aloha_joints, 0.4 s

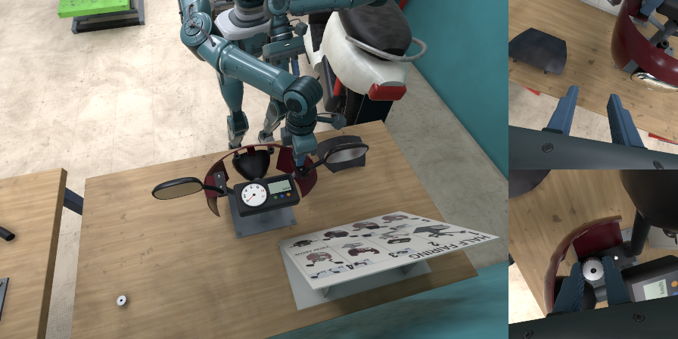R joints 72 17 -63 47 -117 86 -49, 645 -173 219, 12 6 -99, 96 -28 10, 23. L joints 79 2 -95 106 -141 96 101, 429 -82 258, 64 -3 -77, -5 -100 0, 36. Torso joints 482. Base. Camera 904 -435 786, -43 21 -88, 43 90 1
[1.374, 0.033, -1.664, 1.850, -2.464, 1.672, 1.762, 0.33, 1.262, 0.288, -1.092, 0.824, -2.047, 1.500, -0.847, 0.21, 0.482, 0.000, 0.000, 0.000]

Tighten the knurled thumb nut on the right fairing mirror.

[1.375, 0.032, -1.663, 1.851, -2.463, 1.675, 1.762, 0.33, 1.221, 0.283, -0.997, 0.855, -2.136, 1.542, 0.026, 0.18, 0.481, 0.000, 0.000, 0.000]
